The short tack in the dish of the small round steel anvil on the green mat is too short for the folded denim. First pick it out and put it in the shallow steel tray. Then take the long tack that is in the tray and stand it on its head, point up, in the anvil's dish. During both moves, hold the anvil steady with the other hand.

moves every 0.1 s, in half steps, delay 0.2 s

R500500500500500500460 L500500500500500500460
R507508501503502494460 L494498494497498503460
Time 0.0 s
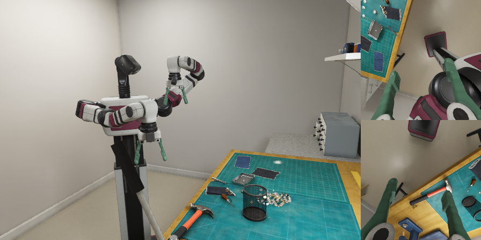C512 R469590490500600500597500523100e419548522 L494545582500600500403500477100e527506629

R520522505508506483460 L487494485493496510460
R537536508515512467500 L475488471488494521460
R552548509522520454500 L464482457482492530460
R561550509530530443500 L455472446478488540460
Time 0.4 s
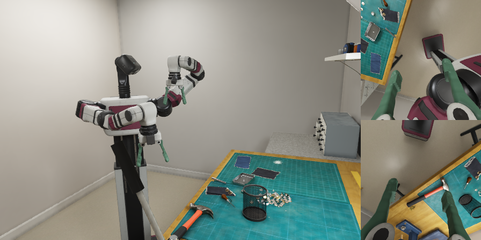C512 R472593491509599504598490519100e419550522 L492544580495600496403494475088e527506629

R564542509537540433500 L449458437475484548460
R555530503544548431460 L449444434475482554468
R539516494547552434460 L455434437477480556500
R520508483551556438460 L464426440480480555500
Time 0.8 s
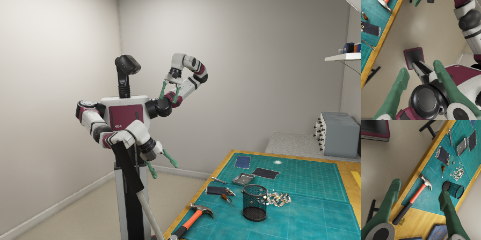C512 R484602493547586518588453494087e413567521 L484538569469593480411464470057e532510626

R502504472553558443500 L472420442481480557500
R484504459556558445500 L481416445485480558500
R467506451557558450500 L492412448487480560500
R445514444559560451500 L505408449488478558500
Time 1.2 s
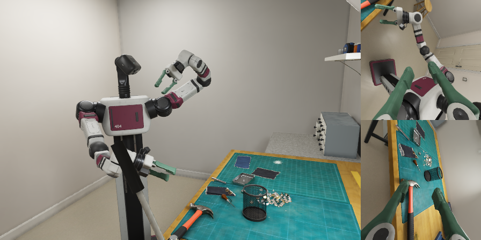C512 R488604489589543513540435435051e404588526 L475520554436564458444424467034e536515622

R430524443560558452500 L515408450491480558500
R421532446557554458500 L526408453492480560500
R421534455550548465500 L537410456494480561500
R434532467539538474500 L549414458497482561500
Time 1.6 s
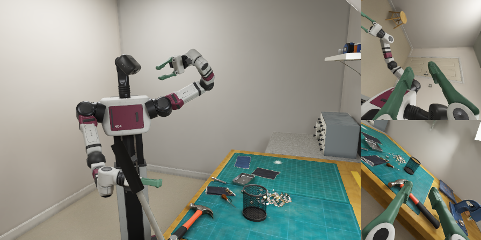C512 R476609476598510483486469406038e395604537 L478500542423529443488406468034e540520618

R452526478527526481500 L560418458497482561500
R470516488514514488500 L570424459498482559500
R490506496506506497500 L579430462500484561500
R499500499 L587440462501484562500
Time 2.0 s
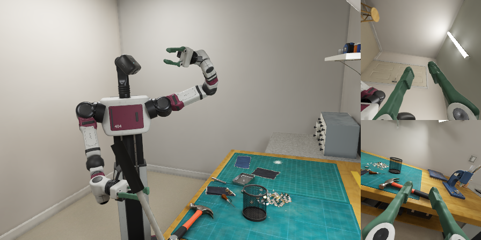C512 R463615470592500460460499408038e390612546 L490481533427492432536411473034e543527613

R500500500 L594448463502484561500
L601460464504484559500
L608470466505486561500
L613480467504486562500
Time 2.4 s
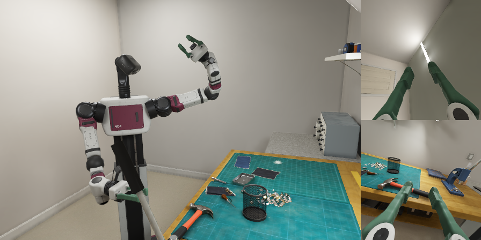C512 R462615469591501459459500409038e390612547 L510468526447463424575437478034e546533609

L615492467505486561500
L617506468505486561500
L617516471505486561500
L617528471507488559500
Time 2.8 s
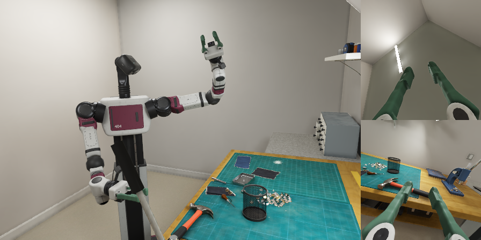C512 R462615469591501459459500409038e390612547 L536465519477447418597480485034e547539605

L616540473508488561500
L611552474509488559500
L606562477508488558500
L600572480508488558500
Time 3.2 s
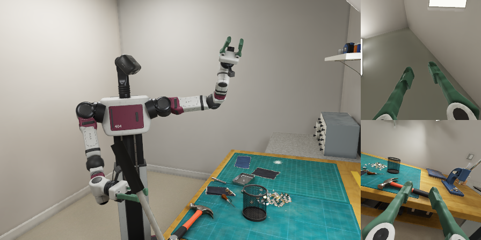C512 R462615469591501459459500409038e390612547 L562473513509448415596526494034e548545602

L594580480509488556500
L586590483511488555500
L578596486511488555500
L571602488511486555500
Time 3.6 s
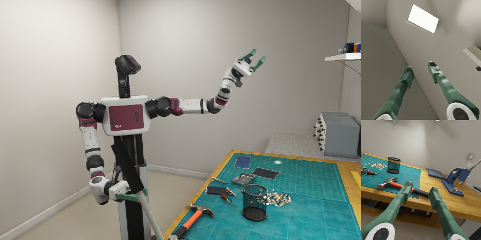C512 R462615469591501459459500409038e390612547 L584490509536463414576565504034e548551598

L562606488511488555500
L554612491512488554500
L545616494512488551500
L535618498512488551500
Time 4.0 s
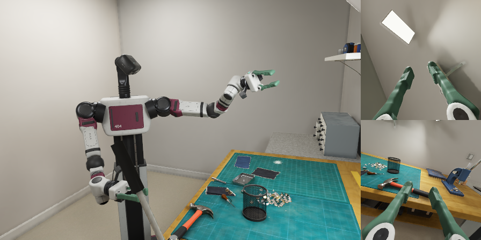C512 R462615469591501459459500409038e390612547 L598510506553485416546587514034e547557595

L527622501514486552500
L517624503515486551500
L509624503516488549500
R500500500 L499624507516488549500
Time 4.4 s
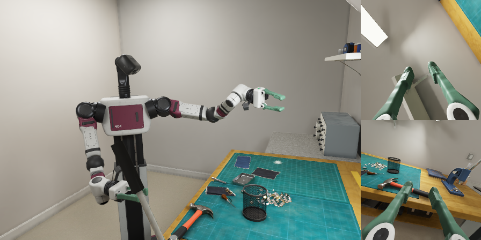C512 R462615469591501459459500409038e390612547 L607540506561520423502597526034e546562592

L490624510516488549500
L482624513519488549500
L473620516521488548500
L464618518521486548500
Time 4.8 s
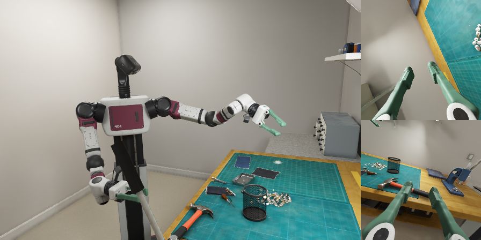C512 R462615469591501459459500409038e390612547 L606569507554551433463586535034e544568590

L455616521522486546500
L448610525523488548500
L441606529523488548500
L433602532528490546500
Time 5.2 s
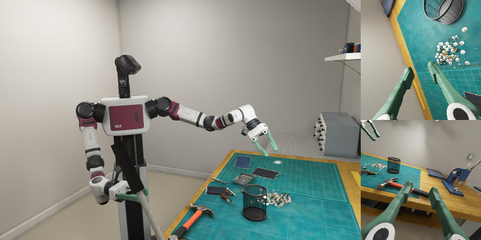C512 R462615469591501459459500409038e390612547 L598595511536577447432561541034e542574586

L427596535529490545500
L427582535526490542500
L433566532525492538500
L447548526520496528500
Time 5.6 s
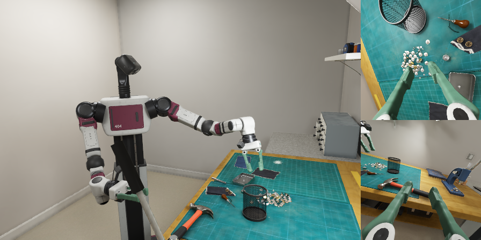C512 R462615469591501459459500409038e390612547 L583618518510594466413524543034e539579584

L462530519514498520500
L478516512509498511500
hold
L499500501501500501500
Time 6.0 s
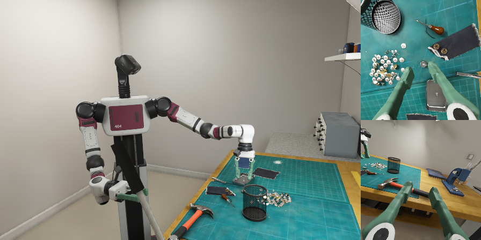C512 R462615469591501459459500409038e390612547 L572627523492597479409501541034e536583582

hold
hold
L500510500
L500524500
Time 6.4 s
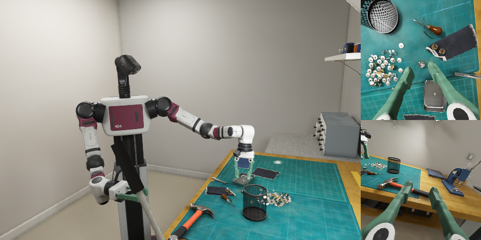C512 R462615469591501459459500409038e390612547 L571627524491597480409500541034e536583581

L501540501
L503554500
L503556500
L501548501
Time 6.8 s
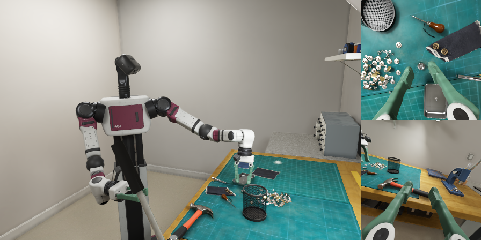C512 R462615469591501459459500409038e390612547 L572634524491597480409500541034e535584581

L501538501
L500526500
L499514499
hold
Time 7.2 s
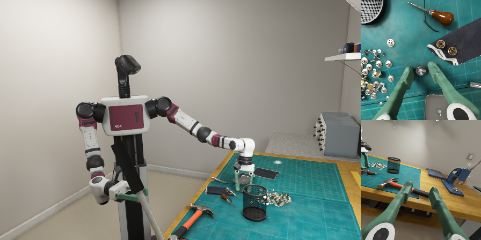C512 R462615469591501459459500409038e390612547 L572644524490597480409500541034e532587578

hold
L500508500500500500467
hold
hold
hold
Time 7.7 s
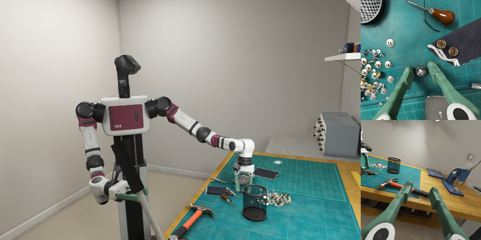C512 R462615470591500459459500409038e390612547 L572645524491597479409501541034e531587577

hold
hold
hold
hold
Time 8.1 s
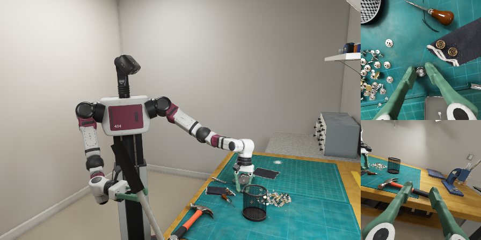C512 R462615470591500459459500409038e390612547 L572645524491598480409500541021e531588577

hold
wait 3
L503494500
L501482499
L500466500
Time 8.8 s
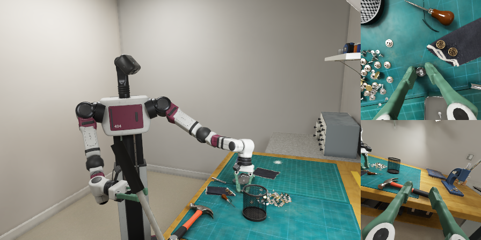C512 R462615470591500459459500409038e390612547 L572645524491597480409500541021e531588577

L497456503
L496458504
L497468503
L500484500
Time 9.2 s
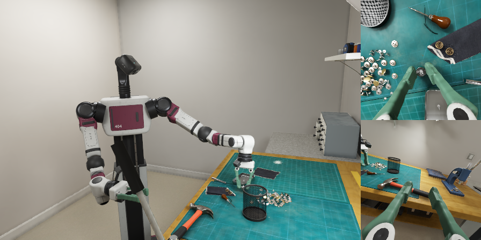C512 R463615469591501459459500409038e390612547 L572640524491598480409501541021e533587580

hold
hold
hold
L484496490501500504500
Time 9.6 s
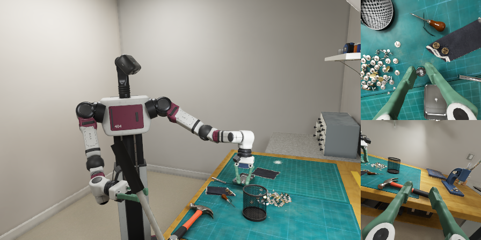C512 R462615469591501459459500409038e390612547 L572634524491597480409500541021e535585581

L470492479503500506500
L453488468504500507500
L437484456507500510500
L426480450509500514500
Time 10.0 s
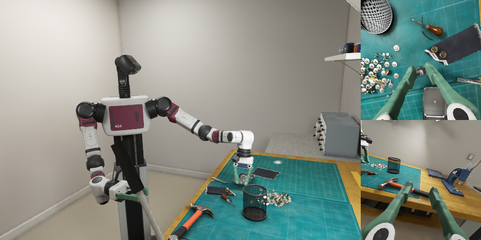C512 R462615469591501459459500409038e390612547 L569634522489597481409498541021e534585579

L418478446509500514500
L417480445509500514500
L418478443509500514500
L418478443509500514500
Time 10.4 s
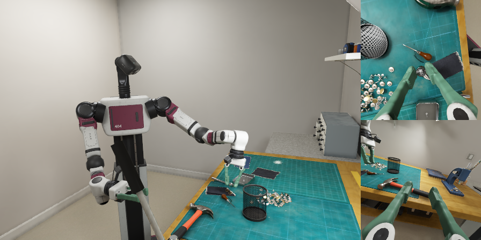C512 R462615469591501459459500409038e390612547 L553630511480597486409487540021e528585568

L417478445509500514500
L418478446507500513500
L420478445506500511500
L418480443504498507500
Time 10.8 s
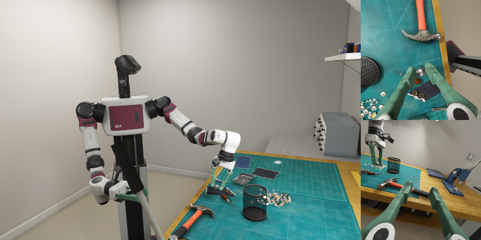C512 R462615469591501459459500409038e390612547 L535625498469595493411475539021e518581554

L418480443
L417480448497500497500
L417480450493502490500
L416484455491500486500
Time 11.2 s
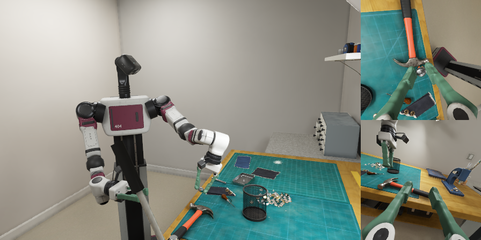C512 R462615469591501459459500409038e390612547 L517621485464593496413468537021e506572542

L413484458488500483500
L410484458487500482500
L412486459487500482500
L419486460488502483500
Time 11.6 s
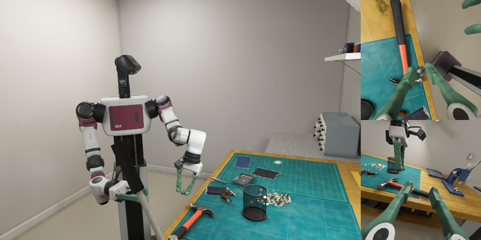C512 R462615469591501459459500409038e390612547 L500617476472596491411478539021e493575538

L430488466490502485500
L447490474493500487500
L463492484494500492500
L480496492
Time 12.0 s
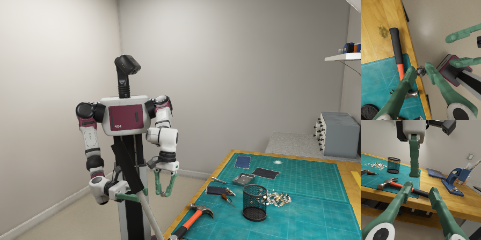C512 R462615469591501459459500409038e390612547 L480614466487597482409495541021e478573535

hold
hold
hold
hold
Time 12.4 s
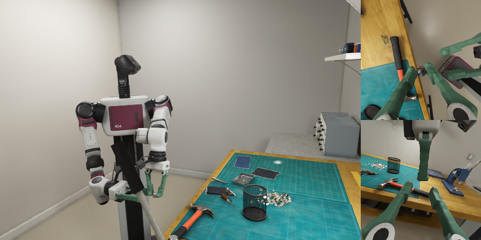C512 R462615469591501459459500409038e390612547 L475613463491597480409500541021e473571534

hold
R511498494
R525500488
R538500484
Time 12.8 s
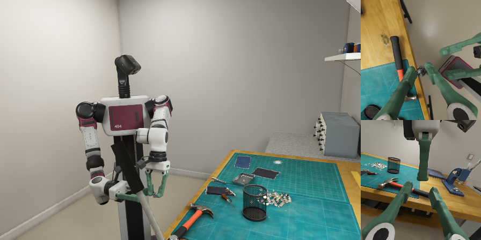C512 R462615469591501459459500409038e390612547 L475613463491597480409500541021e473571534

R544500481
R539500482
R531500485
R522500488
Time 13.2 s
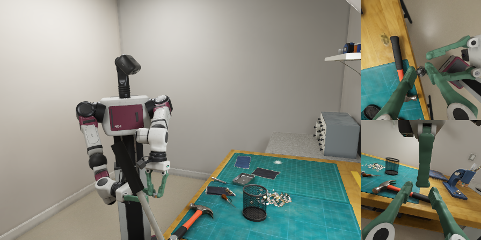C512 R471615465591500459459500409038e396608542 L475613463491597480409500541021e473571534

R515500493
R508500497
hold
hold
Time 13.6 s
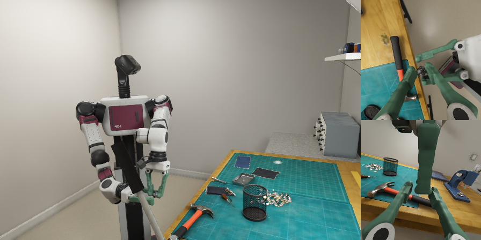C512 R475615463591500459459500409038e400603538 L475613463490597480409500541021e473571534

hold
R500500500500500500461
hold
hold
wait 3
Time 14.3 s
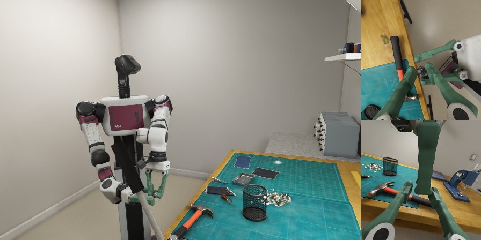C512 R476615463591501459459500409036e400602538 L475613463490597480409500541021e473571534

hold
hold
hold
hold
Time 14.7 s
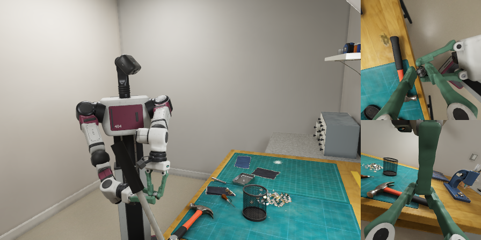C512 R476615463591501459459500409020e400602538 L475613463490597480409500542021e473571534

hold
hold
hold
hold
L501500501500500500511
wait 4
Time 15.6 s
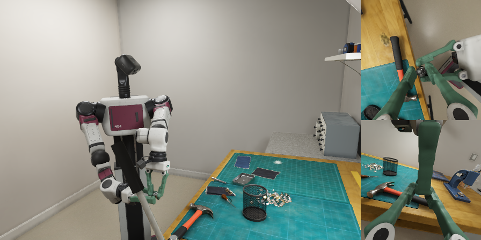C512 R476615463591501459459500409020e400602538 L475613463490597480409500542023e473571534

hold
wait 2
L499490499
L500482500
L500480500
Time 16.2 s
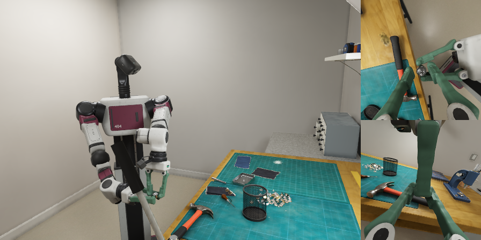C512 R476615463591501459459500409020e400602538 L475613463490597480409500541032e473571534

L499480501
hold
L500496500
hold
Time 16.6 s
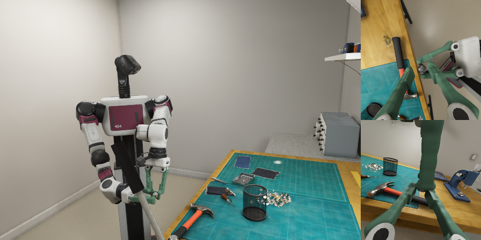C512 R476615463591501459459500409020e400602538 L475609463490597480409500541032e474569534

hold
L501496496497500494477
L503494491496500490500
L501492490496500490500
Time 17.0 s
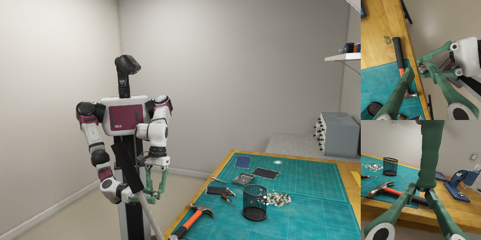C512 R476615463591501459459500409020e400602538 L475608463490597480409500541032e474569534

L503492491496500490500
hold
hold
L500500500
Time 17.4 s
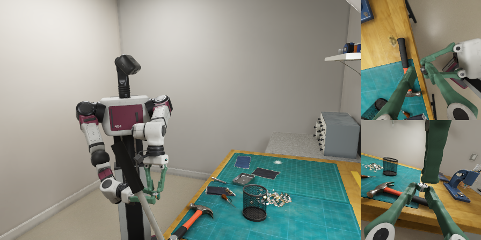C512 R476615463591501459459500409020e400602538 L476607461498597477409508541017e471568533

hold
hold
hold
L500508500500500500503
L500518500
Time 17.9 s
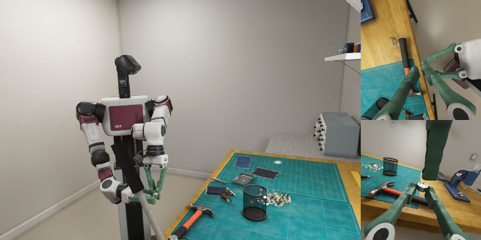C512 R476615463591501459459500409020e400602538 L476607461498597476409508541007e471568533

L500520500
L500516500
L499514501
L499514501
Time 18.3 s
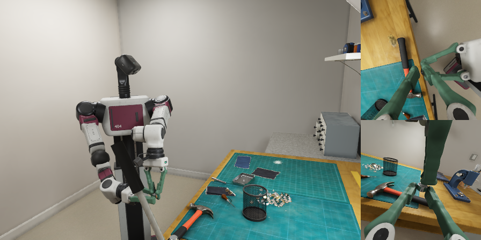C512 R476615463591501459459500409020e400602538 L476610461498597476409508541007e471569534

hold
R501492501499500499500
L501508501
hold
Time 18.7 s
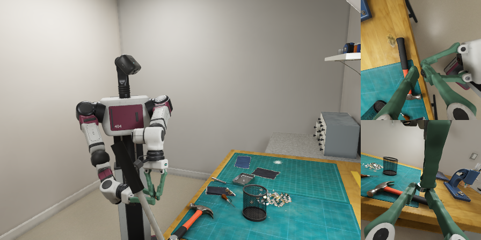C512 R476616463591501459459500409020e400602538 L475611461498597476409508541010e471569534

L501508501500498500490
hold
hold
hold
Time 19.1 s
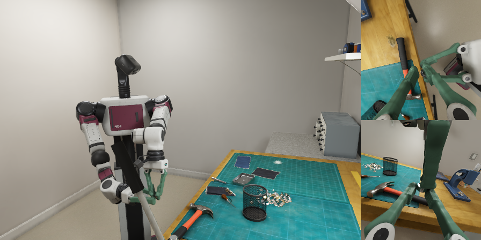C512 R476616463591501459459500409020e400602538 L475611461498597476409508541010e471569534

L503508500500500497500
hold
hold
hold
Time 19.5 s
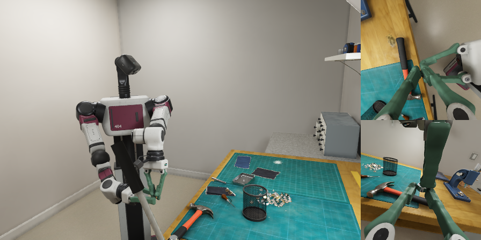C512 R476616463591501459459500409020e400602538 L475612461498597476409508541001e471569534

hold
hold
L501502501
L501496501
L501492501
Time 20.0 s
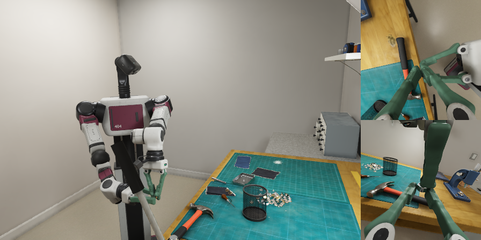C512 R476616463591501459459500409020e400602538 L475612461499597476409509541001e471569534

L503490500
hold
hold
hold
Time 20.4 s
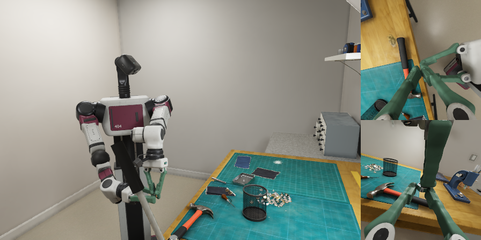C512 R476615463591500459459500409020e400602538 L476610461499597476409509541001e471569534

L499498501
hold
hold
L511492505
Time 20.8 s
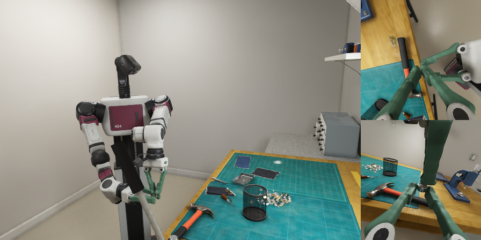C512 R476615463591500459459500409020e400603538 L476610461499597476409509541001e471569534

L527486512500502500500
L551494522501504501500
L573504531501506501500
L587510537501508501500
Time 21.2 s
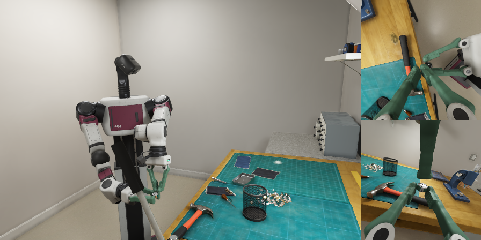C512 R476615463591500459459500409020e400603538 L478608462499597476410509542001e473571534

L594514541501508501500
R500500500 L595516542501508501500
L594516541501508501500
L595514542501506501500
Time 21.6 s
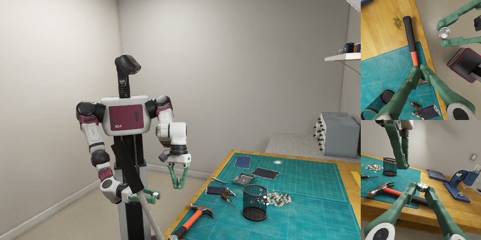C512 R476615463591500459459500409020e400602538 L499610471496597477412508547001e486579538

L595514542501506501500
L595516542501508501500
L595516542501508501500
L593514542501508501500
